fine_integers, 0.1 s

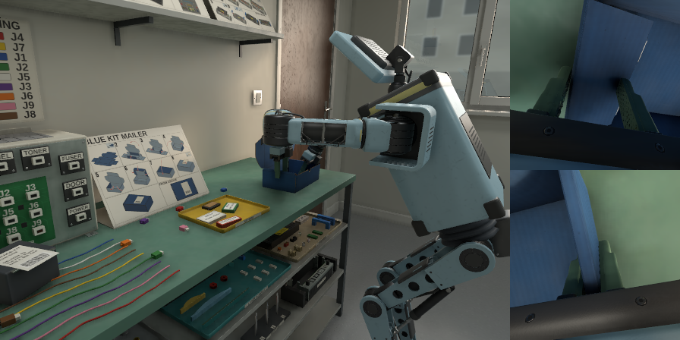R 544 -111 22, 44 1 -90, 3 -100 0, 11. L 532 102 68, 1 -6 -100, 4 -100 6, 53. Base. Camera -158 1274 441, 56 -79 -26, -82 -58 0
54445,-11104,2185,-30516,-415,-7120,1077,53224,10187,6792,30761,592,126,5295,0,0,0

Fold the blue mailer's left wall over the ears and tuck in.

54483,-10971,1588,-30503,-422,-7234,1022,53667,10514,5082,31271,668,2199,4395,-9,-2,-2
